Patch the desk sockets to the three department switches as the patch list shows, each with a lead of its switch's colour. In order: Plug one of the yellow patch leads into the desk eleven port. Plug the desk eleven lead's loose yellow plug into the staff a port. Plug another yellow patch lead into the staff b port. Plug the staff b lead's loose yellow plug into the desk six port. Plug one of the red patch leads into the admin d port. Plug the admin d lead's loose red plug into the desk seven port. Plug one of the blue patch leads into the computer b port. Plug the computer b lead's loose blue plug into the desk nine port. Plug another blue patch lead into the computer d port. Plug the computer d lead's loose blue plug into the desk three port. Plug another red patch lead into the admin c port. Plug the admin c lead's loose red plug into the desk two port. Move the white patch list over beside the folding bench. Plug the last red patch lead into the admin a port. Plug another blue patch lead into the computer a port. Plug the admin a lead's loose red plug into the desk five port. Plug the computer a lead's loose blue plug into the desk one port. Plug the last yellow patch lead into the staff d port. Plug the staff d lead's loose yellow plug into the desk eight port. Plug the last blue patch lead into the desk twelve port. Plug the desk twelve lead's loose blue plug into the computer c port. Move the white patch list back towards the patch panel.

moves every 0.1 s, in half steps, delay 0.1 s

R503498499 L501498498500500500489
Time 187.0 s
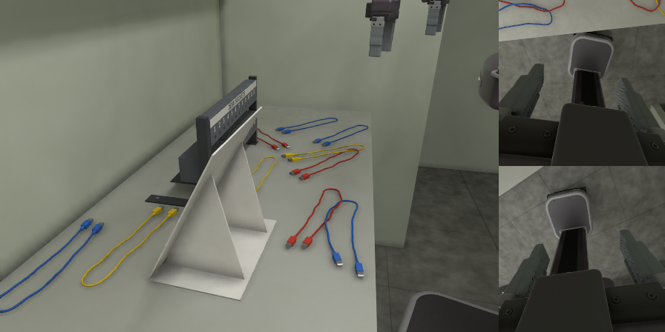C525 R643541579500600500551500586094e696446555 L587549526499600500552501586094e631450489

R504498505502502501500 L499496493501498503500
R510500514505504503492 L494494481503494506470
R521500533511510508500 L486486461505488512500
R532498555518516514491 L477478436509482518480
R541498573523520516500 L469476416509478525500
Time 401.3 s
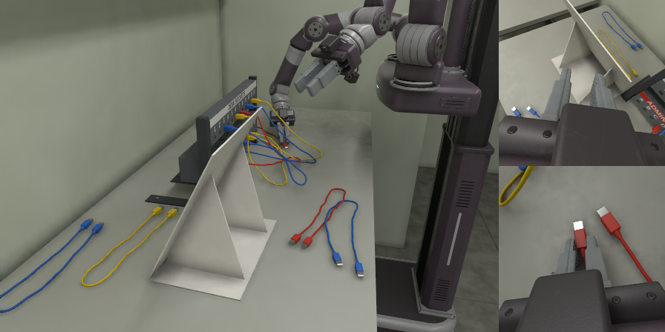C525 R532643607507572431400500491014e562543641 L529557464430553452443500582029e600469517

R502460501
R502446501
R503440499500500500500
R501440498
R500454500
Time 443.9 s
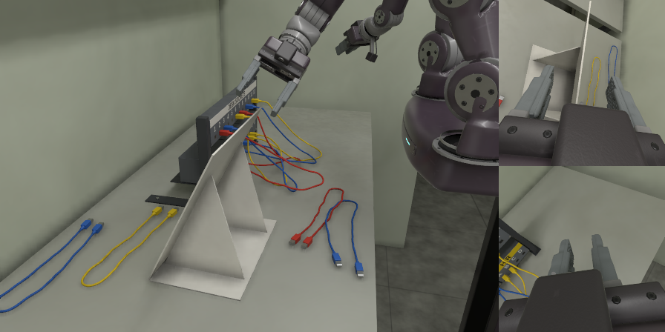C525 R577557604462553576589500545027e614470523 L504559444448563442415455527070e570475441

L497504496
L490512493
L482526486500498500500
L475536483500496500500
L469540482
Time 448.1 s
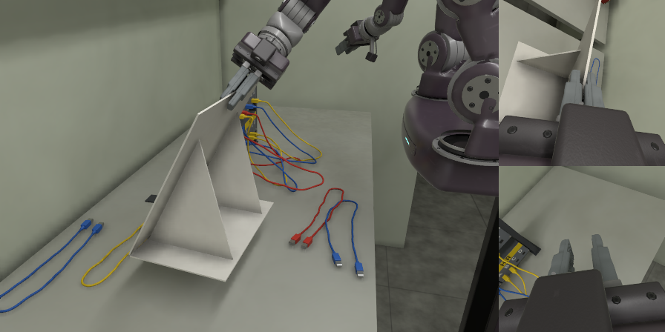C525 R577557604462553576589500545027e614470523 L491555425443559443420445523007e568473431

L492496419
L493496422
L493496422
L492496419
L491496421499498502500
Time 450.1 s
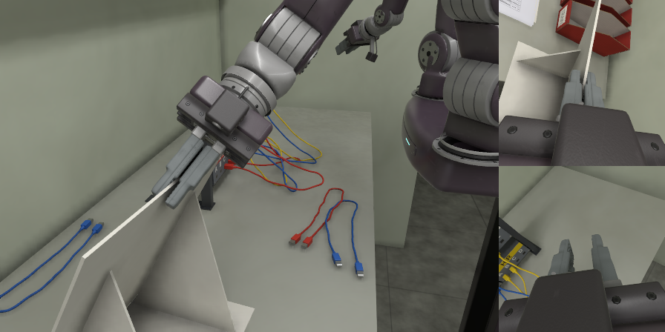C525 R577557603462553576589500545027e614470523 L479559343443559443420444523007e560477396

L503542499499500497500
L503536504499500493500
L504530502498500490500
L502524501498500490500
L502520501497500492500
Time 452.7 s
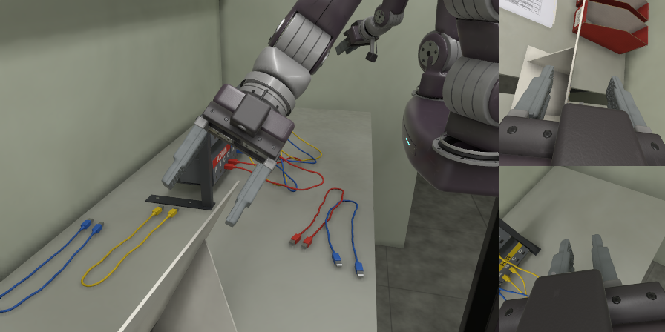C525 R578557604462553576589500545027e614470523 L489559349450563440414455525070e564474400

L504452505
L502472501
L500490500
hold
hold
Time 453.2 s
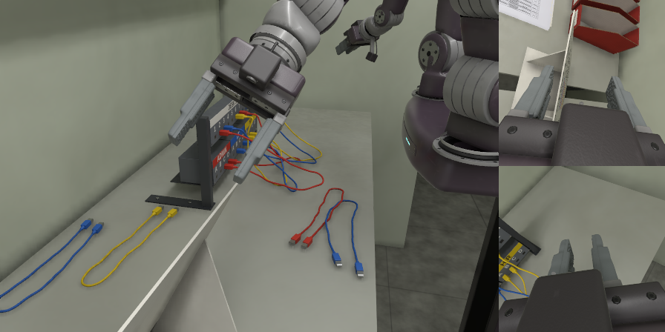C525 R578557604462553576589500545027e614470523 L490549350449563441414455525070e572469403

hold
hold
hold
L502498501
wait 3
R498504487500496500500 L502498510498504499492
R492512473498490499500 L501498523496512495471
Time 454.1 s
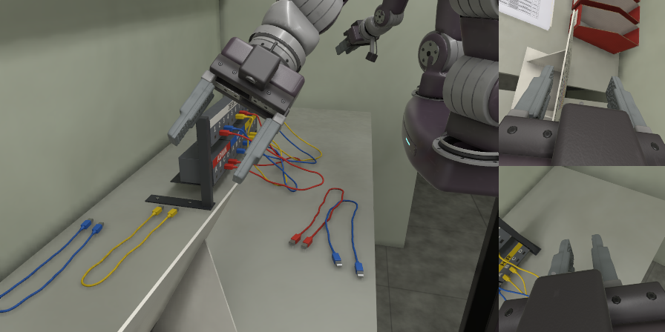C525 R577557603462553576589500545027e614470523 L490549351449563441414455526070e572469403

R481526450498478499500e495496509 L500500543493524492500
R473538430499468497500e495500513 L500500561490536488490
R468546414497462496500e494510511 L501502575488544489500e516494508
R464550405497458496500 L499504583484548492497
R464550400497456496500 L499504588483550493500
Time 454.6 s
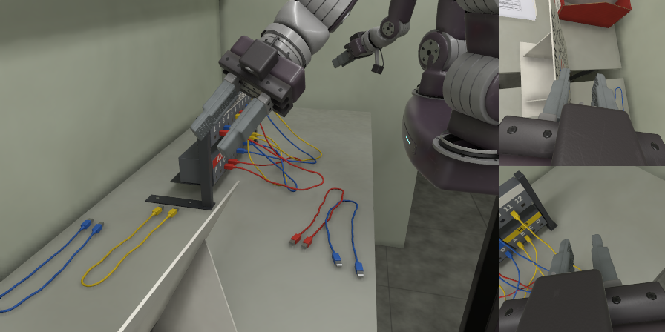C525 R571567586446555563575498566027e613471524 L490549366438563452423465554028e576467407

R465552398496456495500 L498506589481550493500
R465552398495456497500 L501508589480550494500
R466552397495454497500 L499508588481550497500
R466550397497456496500e482538509 L498508589481550497500e511500506
R468550397497456496500 L498508589481550497500
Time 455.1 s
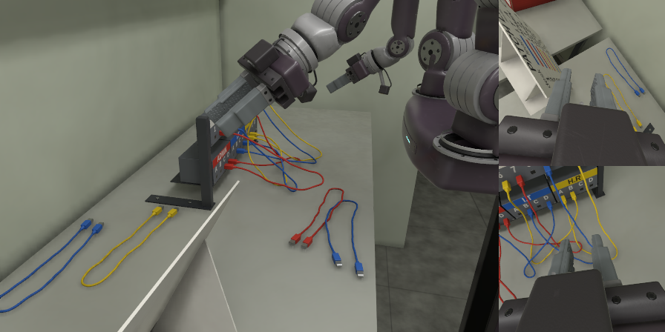C525 R562581559428560536543498590027e608477532 L489551390424559474455482588028e581467411

R469550396496456495500 L499512588482550500500
R468550397496456495500 L501516589483552502500
R470552398497456496500 L499522583484548505500
R472552398500456496500 L498524573487542507500
R472552398500454496500 L497518553493532505500
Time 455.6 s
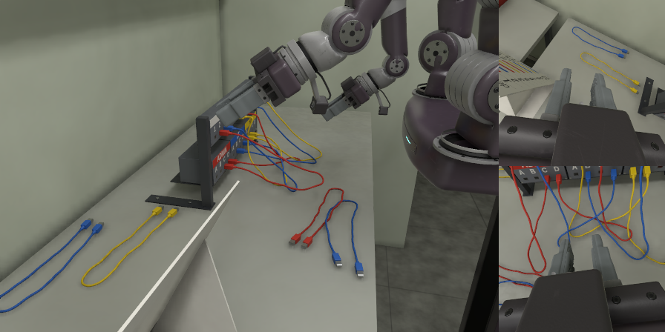C525 R553595532423563505505499600027e597488534 L489556413417555500498497600028e580468413

R472550398500456496500 L499512531495520504500
R475550397500456496500 L502506514
R477550398502456496500 L503500504500504500500
R476550399502456496500
R476550399503456495500
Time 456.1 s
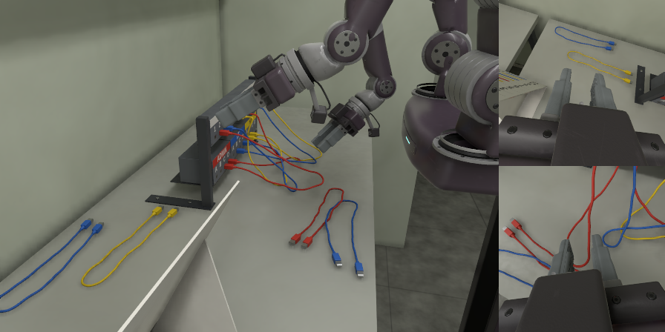C525 R546609505429566475466498594027e578502526 L489558420416554509511501599028e577469413

R476550399503456495500
R478550400502456496500
R478550403502456496500
R480550404501456494500
R482546409501460494500
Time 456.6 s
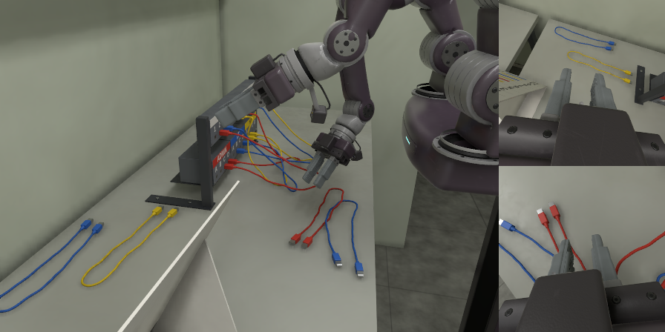C525 R539623478447570452432499573027e565513509 L489558419416554509511500599028e577469413

R483542419502464496500
R488530442501474498500
R493516465500482500500
R498506483 L504498502
hold
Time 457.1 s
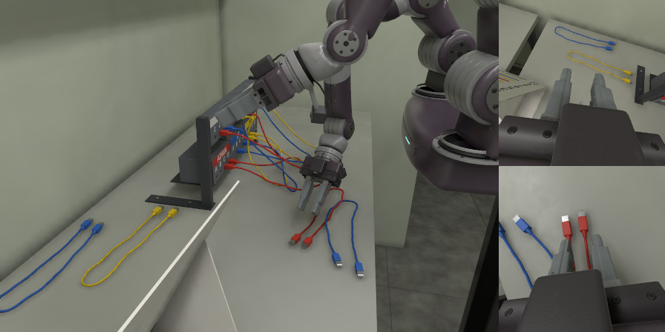C525 R535632462463572441416500554027e559521497 L489558419416554509511500599028e577469413

hold
hold
L502498501
hold
R503500504 L504498502
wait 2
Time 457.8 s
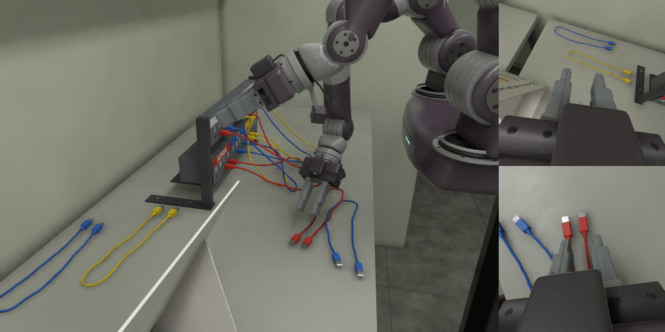C525 R535632462463572441416500554027e558522497 L489558419416554509511500599028e577469413

hold
R499500497
R495506493500500500497
R489512483
R483518476
R480522474
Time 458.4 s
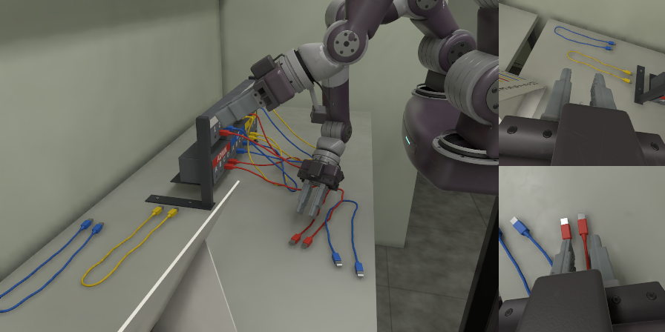C525 R533634460463572441415500553024e558523495 L489558420416554509511500599028e577469413

R481524472500502500500
R486526479
R492526489
R498522495
R501518498
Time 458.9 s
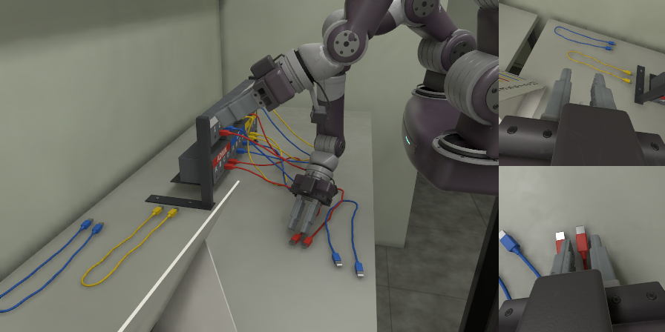C525 R529641454463572441416500554024e556531490 L489558419416554509511500599028e577469413

R500512500
R500508500
hold
hold
L499498502
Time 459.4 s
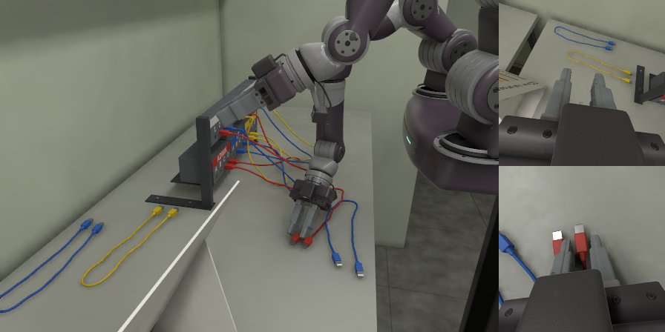C525 R529643453462572441416500554023e556534489 L490558420416554509511500599028e577469413

hold
hold
R500502500
R500500500501500498477
hold
hold
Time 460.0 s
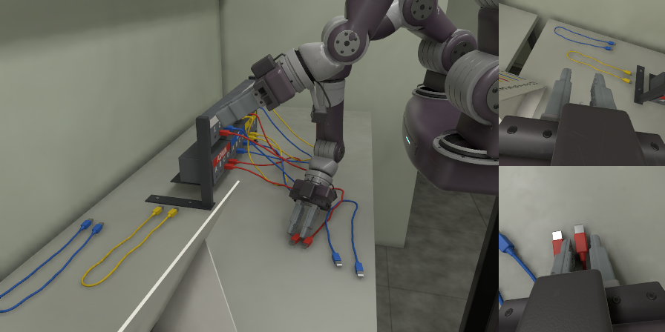C525 R528643453462572442416500554014e556533489 L489558420416554509511500599028e577469413

hold
R503498499
R503490499
R502480501
R502462501
R502446501
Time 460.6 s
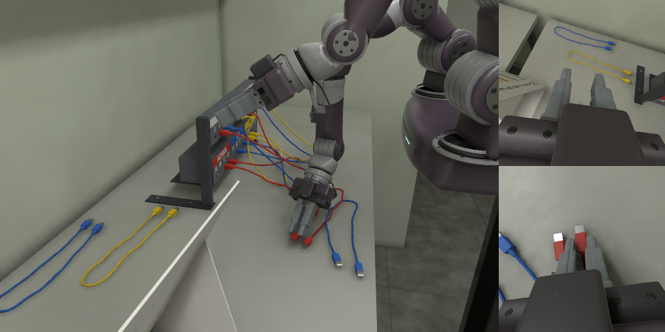C525 R528642453463572442416500554014e556531489 L489558420416554510511500599028e577469413

R503438499
R503440499
R502456501
R502472501
R500486500
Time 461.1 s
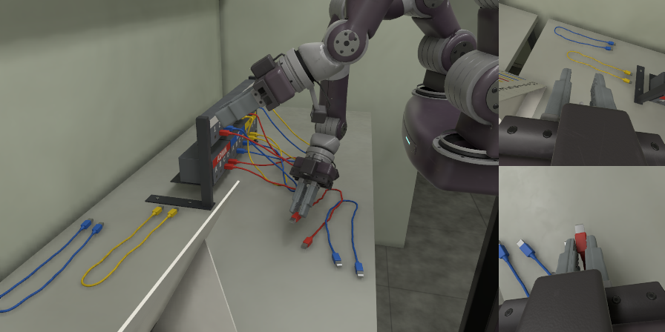C525 R529627453463572442416500554014e560517490 L489558420416554510511500599028e577469413

hold
hold
hold
R497496510500506500500
R490494520500514500500
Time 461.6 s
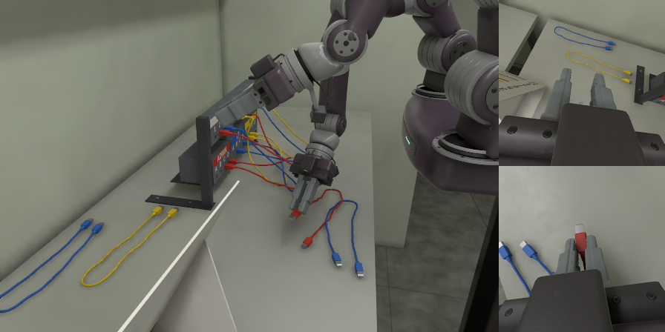C525 R528626453462572442416500555014e560516490 L489558420416554510511500599028e577469413

R478490534500526500500
R468486549502538501500
R461484561502548501500
R458482568502552501500
R457482570502554501500
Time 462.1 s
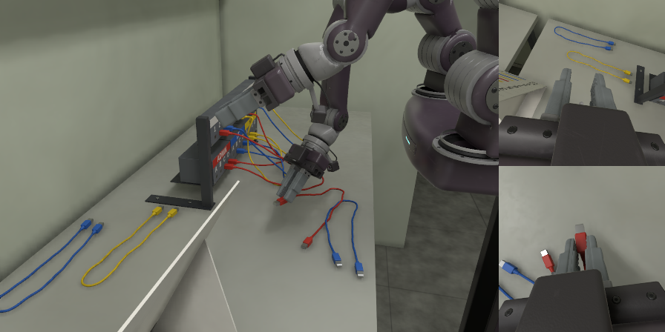C525 R520623465446572457438500578014e561513493 L489558420416554510511500599028e577469413

R454480571502554501500
R456482572500554500500
R456484572500556500500
R454486571502556501500
R453492568503554499500
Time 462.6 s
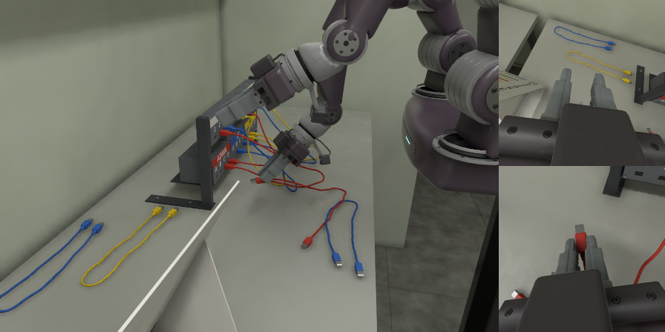C525 R507619484432572488483501599014e563510495 L489558420416554509511500599028e577469413

R451504560503548499500
R450514548502542501500
R456524533502530501500
R463528519502520501500
R474522511502512501500
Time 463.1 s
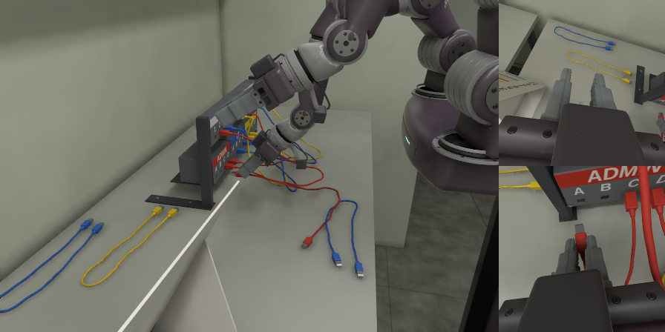C525 R494622497433573513519500598014e558515494 L489558420416554509511500599028e577469413

R486514506500506500500
hold
R501500503
R502500501
hold
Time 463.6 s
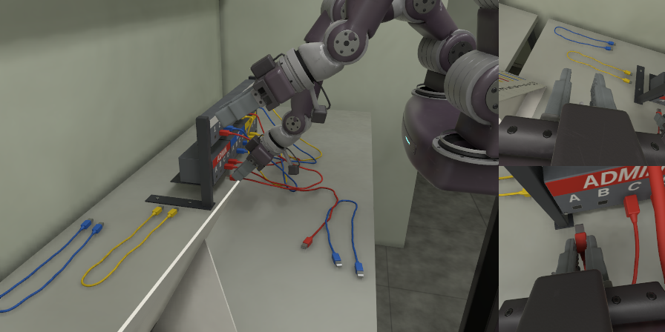C525 R491625498433573516523500597014e555519493 L489558420416554509511500599028e577469413

hold
R499498502
R496498503
R489500503
R485500503501500503500
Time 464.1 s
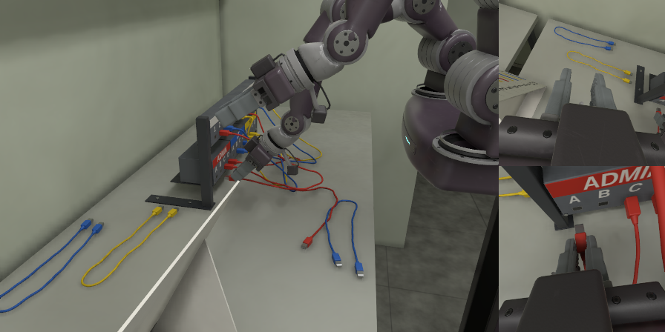C525 R490625498433573516523500597014e555519493 L489558420416554510511500599028e577469413

R482498504
R482498504
R484498505
R487498504
R489498503
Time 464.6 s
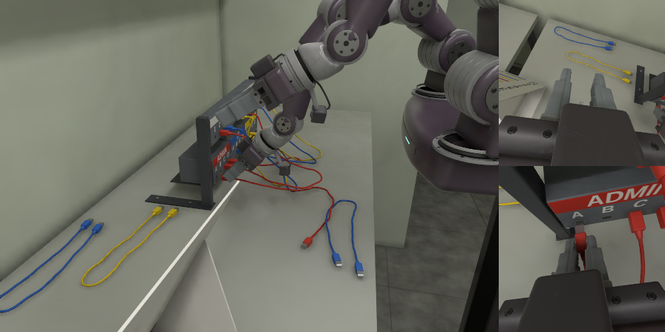C525 R485626499433572516523500597014e553521494 L489558420416554510511500599028e577469413

R492498503
R491498504
R489498503
hold
hold
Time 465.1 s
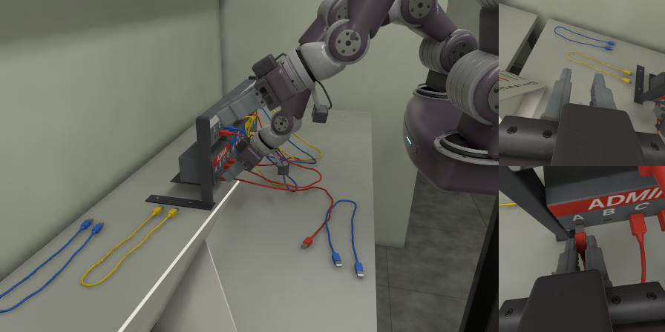C525 R484626499433573516523500597014e553522495 L490558420416554510511500599028e577469413

R494498503
R499498502
R509498500
R520496497
R528496494
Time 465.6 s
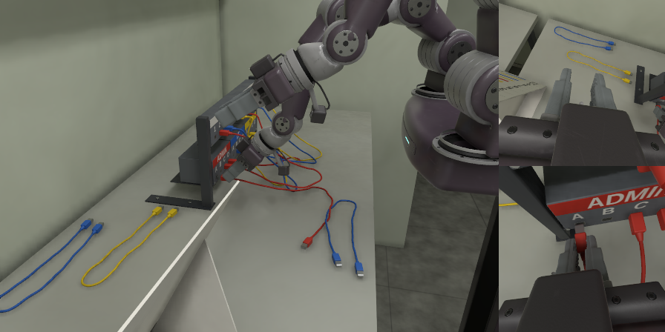C525 R485626499433572516523500597014e553522494 L489558420416554509511500599028e577469413

R531496493
R523498494
R515500497
hold
hold
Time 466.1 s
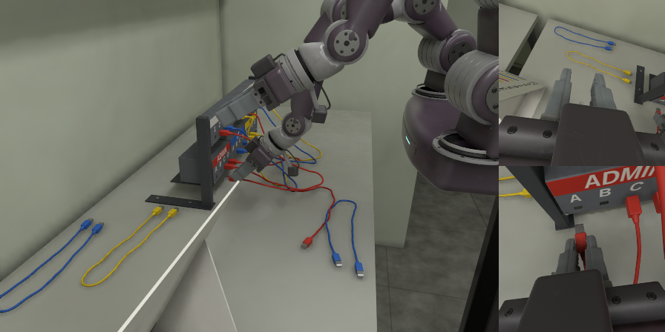C525 R490626497432572516523500597014e555520493 L489558420416554509511500599028e577469413

hold
hold
Le503504499
hold
hold
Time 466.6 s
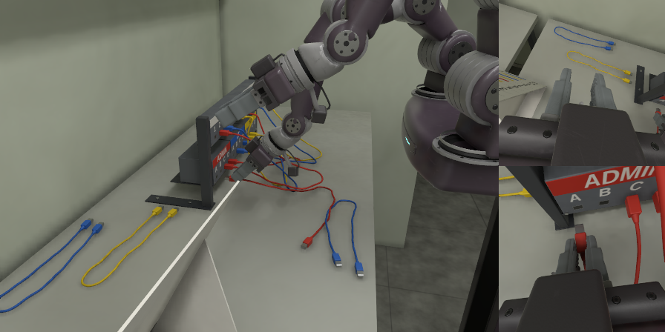C525 R490626498433572516523500597014e555520493 L489558420416554510511500599028e577469413

R499496502
R494496503
R488494505
R486494506
R484494505
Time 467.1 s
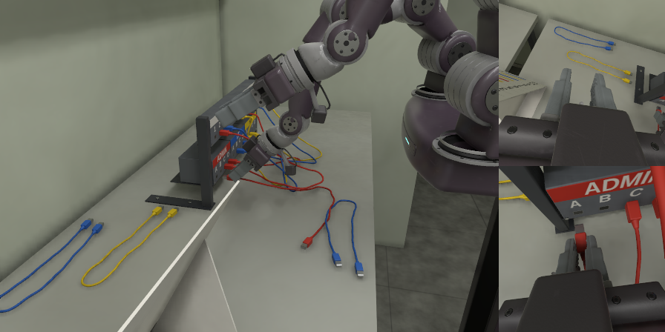C525 R489625498433572516524500597014e555520494 L489558420416554510511500599028e578469413

R484496505
R487500504
R487498504
R488498505
R491498504501500503500
